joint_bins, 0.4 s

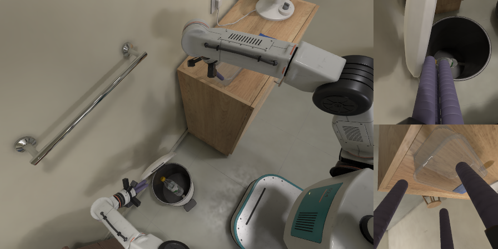R joints 147 -8 -1 63 16 -117 -42, 655 -285 916, -15 -51 -85, 99 -13 -10, 84. L joints 96 25 23 38 42 -93 96, 749 281 511, -7 -69 -72, -100 1 10, 9. Torso joints 388. Camera 423 212 1498, 31 -31 -90, -81 -58 -8

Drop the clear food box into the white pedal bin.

102 128 120 89 123 111 125 185 128 128 128 128 128 128 128 0 128
